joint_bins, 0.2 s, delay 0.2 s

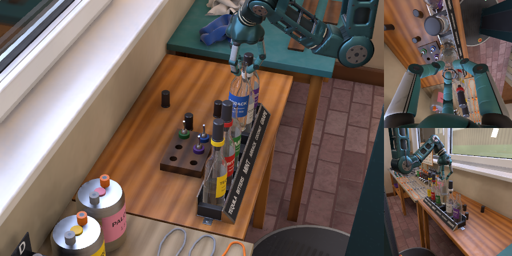R joints -28 -10 135 -36 -102 -131, 320 58 288, 0 1 -100, -81 59 0, 20, tips 0 -16 151, 17 10 152, -17 10 152. Torso joints 825. Base. Camera -208 1405 1174, 36 -71 -60, -88 -46 3

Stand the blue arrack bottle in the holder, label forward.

128 125 126 128 131 131 9 128 128 128 128 128 128 128 128 128 128 128 128 128
